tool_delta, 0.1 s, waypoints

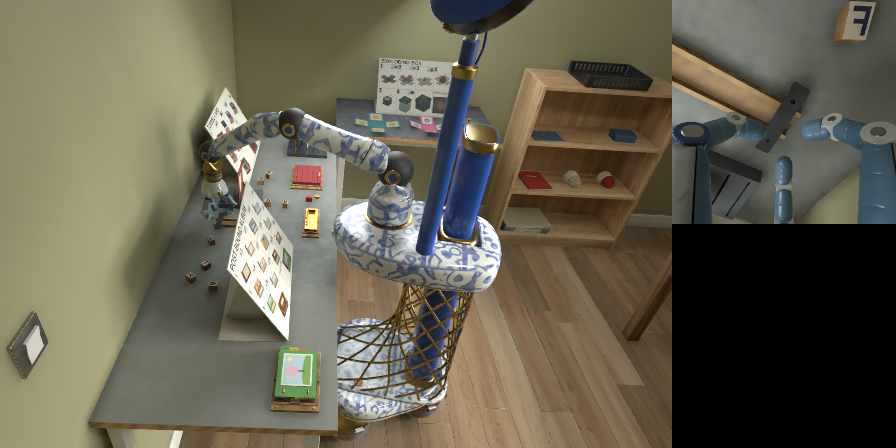R -362 1020 1426, 1 100 -1, -100 1 -1, 40, tips 0 -28 133, 24 14 133, -24 14 132. Base. Camera 1060, 4 59 81, 100 -7 0

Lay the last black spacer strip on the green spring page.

R500499513500500500499t500500500i500500499m500500500 B500500500
